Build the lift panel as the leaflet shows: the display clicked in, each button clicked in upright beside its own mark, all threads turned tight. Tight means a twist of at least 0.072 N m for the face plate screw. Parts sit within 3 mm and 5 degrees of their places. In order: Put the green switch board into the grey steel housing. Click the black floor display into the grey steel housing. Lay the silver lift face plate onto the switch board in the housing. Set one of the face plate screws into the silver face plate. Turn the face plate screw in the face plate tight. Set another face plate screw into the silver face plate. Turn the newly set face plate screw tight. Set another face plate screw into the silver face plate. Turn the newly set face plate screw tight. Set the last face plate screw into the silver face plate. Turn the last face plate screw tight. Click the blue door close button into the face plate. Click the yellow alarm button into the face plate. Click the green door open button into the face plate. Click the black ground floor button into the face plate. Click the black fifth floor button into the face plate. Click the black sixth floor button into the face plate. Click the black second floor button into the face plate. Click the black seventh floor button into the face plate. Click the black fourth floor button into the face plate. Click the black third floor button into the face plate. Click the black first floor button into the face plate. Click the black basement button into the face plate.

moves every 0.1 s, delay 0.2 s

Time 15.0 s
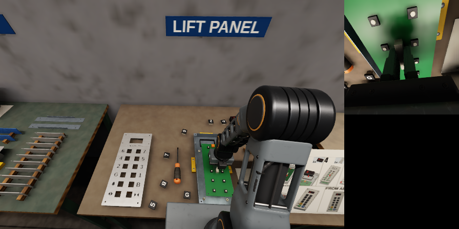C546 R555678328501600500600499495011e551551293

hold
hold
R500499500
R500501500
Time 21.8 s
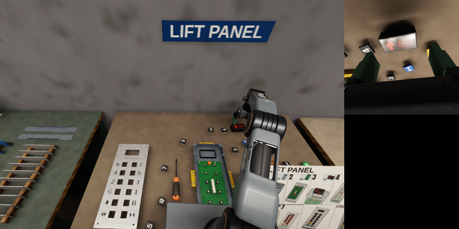C546 R610677397499600500600501501094e577598325

R497522501
R499515501
R500509500
R500505500
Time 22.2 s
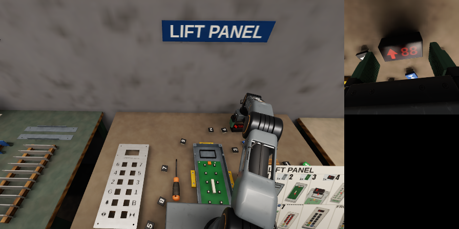C546 R609686398499600500600501502094e577602326

R500506500
R500506500
R500504500
R500502500
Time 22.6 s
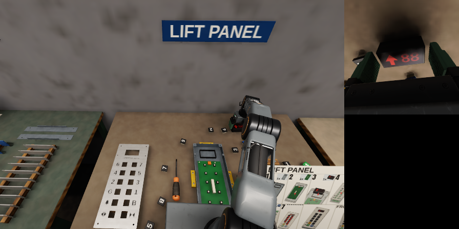C546 R609688398499600500600501502094e577604327

hold
hold
hold
R500499500500500500460
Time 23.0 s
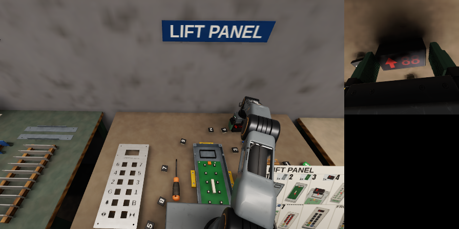C546 R609689398499600501600501502094e577604327

R500499500500500500460
R500500500500500500460
R500500500500500500460
R500500500500500500460
R500500500500500500490
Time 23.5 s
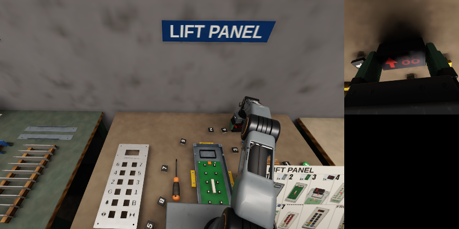C546 R609689398499600501600501502079e577604327

R500492500500500500490
R500479500500500500490
R500469500
R500467499
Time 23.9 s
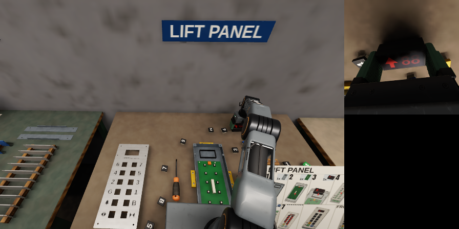C546 R609685398499600501600501502079e577601326

R500475499
R500487500
hold
hold
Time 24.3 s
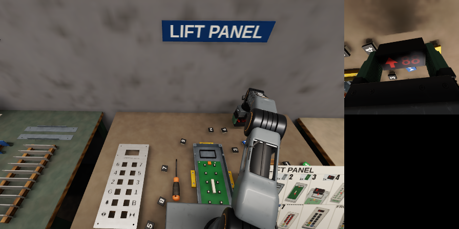C546 R609675398499600501600501502079e577595325

hold
hold
hold
B496500500
B484500500
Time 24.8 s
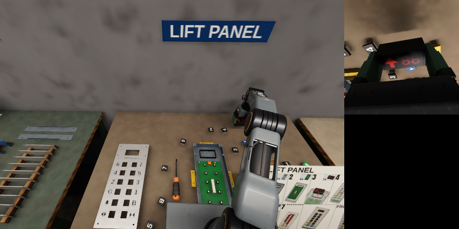C546 R609675398499600501600501502079e576596324

B468500501
B457500502
B453500502
B456500502
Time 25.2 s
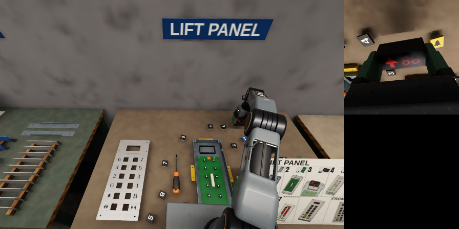C546 R609675398499600501600501502079e577596325

B468500501
R500501501 B483500501
hold
hold
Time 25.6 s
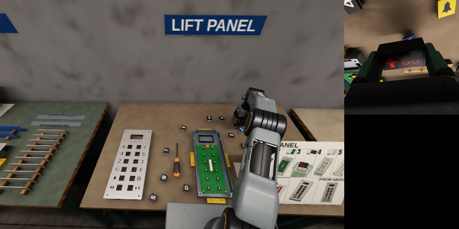C546 R609675398499600501600501502079e577595325

hold
hold
R488500496
R474500491500501500500
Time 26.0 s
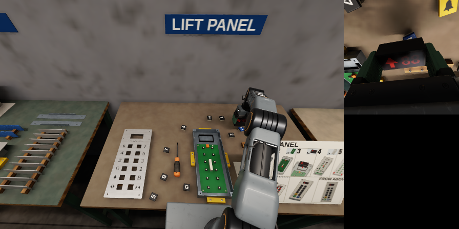C546 R609675398499600501600501502079e577595325

R457499485500502500500
R445499480
R439500477499502500500
R438499477
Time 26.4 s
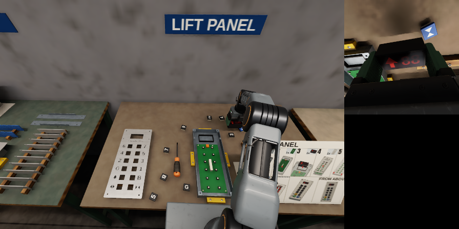C546 R591675392499600501600501500079e568582321

R438500477499502501500
R440500478500502501500
R453500483500502501500
R467499489
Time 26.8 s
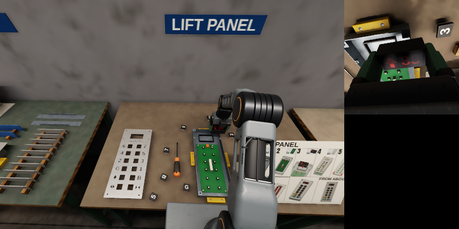C546 R565675382500600500600500497079e555571317

R484500495
R495500498
hold
hold
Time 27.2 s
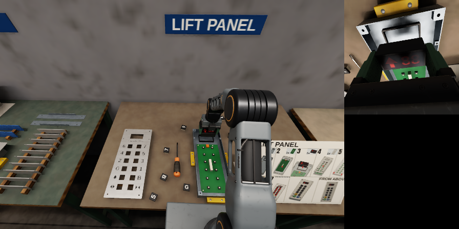C546 R556675379499600500600501496079e551568315

R501511502
R502522504
R502524504
R501520502500501500500
R500514501
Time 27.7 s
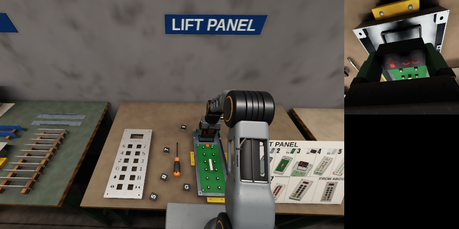C546 R556681379499600500600501496079e552573319

R500512500
R500509500
R500508500
R500506500
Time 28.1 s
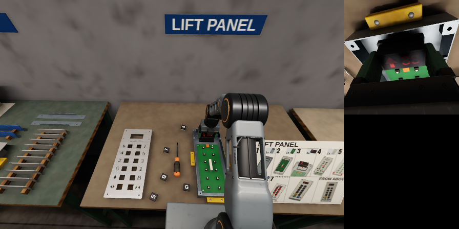C546 R556687380499600500600501495079e552576321

R500508500
R500510501
R500512500
R500513500
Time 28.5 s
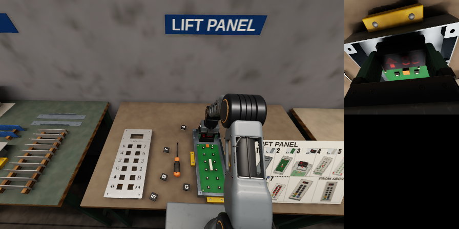C546 R556688380499600500600501495079e552577322

hold
hold
R501506501500500500511
R501500501
R501499501
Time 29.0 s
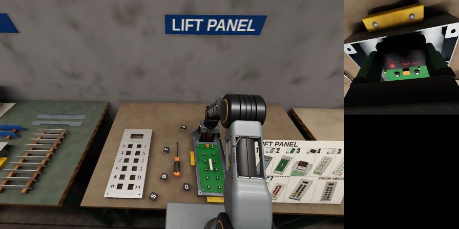C546 R556689381499600500600501495079e552577322

hold
hold
hold
hold
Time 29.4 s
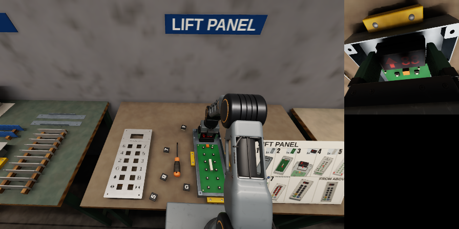C546 R556688380499600501600501495090e552577321

hold
R499489499
R497478499499500500500
R489478495498500500500
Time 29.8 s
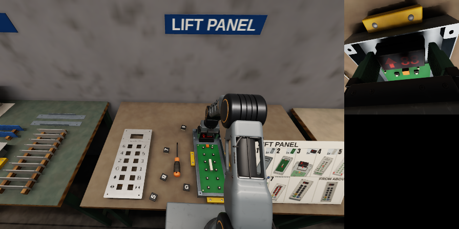C546 R556686380499600500600501495090e552575320

R477484491496500500460
R460491485493500500460
R446496479491500501460
R440498476490500501500
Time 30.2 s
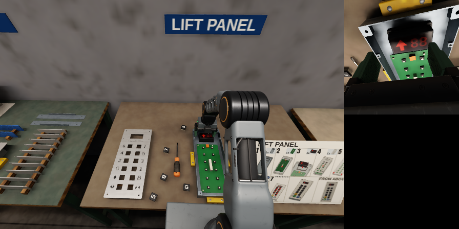C546 R546679376499600494600500495090e546571317

R439498476489500501500
R440498476489500501460
R439498476490500501500
R438498476490500501500
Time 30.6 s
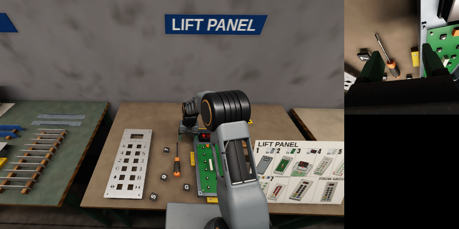C546 R520678366499598479600500495062e533571316

R438498476489500501500
R439498476489500501500
R439498476489500501500
R439498475489500501500
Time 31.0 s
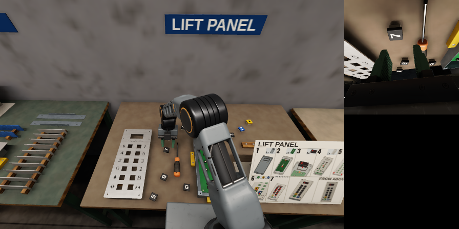C546 R493677356498593464600500495040e520575314

R439498476490500502500
R438497476490500502500
R442498477490500501500
R454498482491500501500
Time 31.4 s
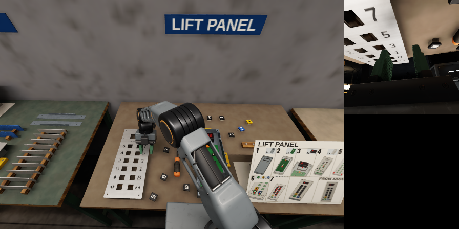C546 R467676345497587451600500495040e507583313

R469499488494501501500
R485499494
R495500498499500501500
hold
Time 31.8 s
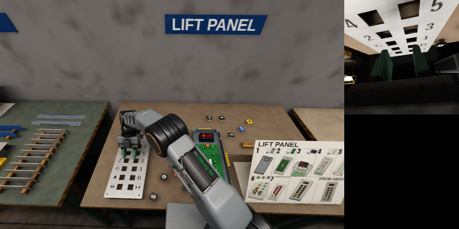C546 R452675340497582443600500495040e500590312

hold
R501510499
R502519497
R502520497
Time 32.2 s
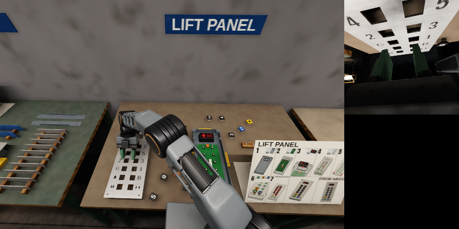C546 R452677339496582443600501495040e500591312

R501516498
R501512499
R500508500
R500506501
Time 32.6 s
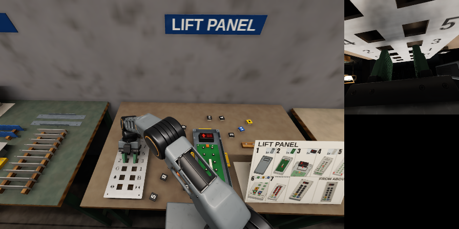C546 R453684338497582443600501495040e499595313

R500505500
hold
hold
hold
